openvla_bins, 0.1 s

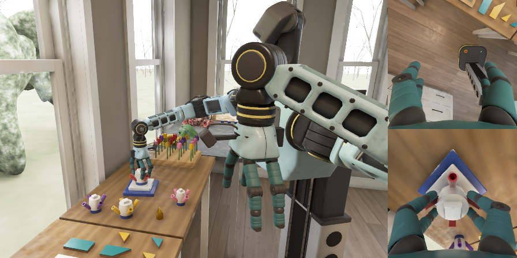R -245 206 1223, -2 97 25, 69 19 -70, 54, tips 19 -35 131, 19 35 131, -19 36 131, -19 -35 131. L 96 118 450, -1 97 26, -21 -26 94, 112, tips 19 66 131, 19 -66 131, -19 -66 131, -19 66 131. Base. Camera 604, 1 -97 -26

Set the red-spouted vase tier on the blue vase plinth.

129 127 128 128 128 128 124 128 128 128 128 128 128 128 128 128 128 128 128 128 128 128 128 128 128 255 128 128 128 128 128 128 128 128 128 128 128 128 128 128 128
